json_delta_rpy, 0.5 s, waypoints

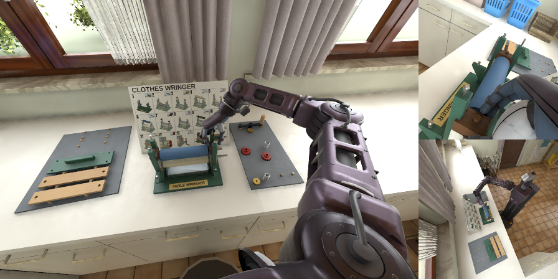R 447 -229 155, -31 13 -94, 36 93 1, 30, tips 15 18 105, 19 60 105, 6 61 105, -9 36 47, -18 35 42. Base. Head -28 46. Camera 122 -42 561, 61 -32 -72, -47 -88 0

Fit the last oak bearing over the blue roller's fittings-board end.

{"arm": {"position": {"x": 3.7, "y": 0.5, "z": 48.7}, "rotation": {"roll": -1.5, "pitch": -3.9, "yaw": 0.0}, "grip": 0.41, "thumb": {"thumb_x": -1.0, "thumb_y": -1.2, "thumb_z": -1.0}, "index": {"index_x": 0.0, "index_y": 2.1, "index_z": 0.2}, "middle": {"middle_x": 0.0, "middle_y": 1.8, "middle_z": 0.9}, "ring": {"ring_x": 0.0, "ring_y": -2.0, "ring_z": 2.0}, "little": {"little_x": 0.0, "little_y": -1.0, "little_z": 1.0}}, "base": {"forward": -0.1, "left": 0.0, "turn_left": 0.0}}
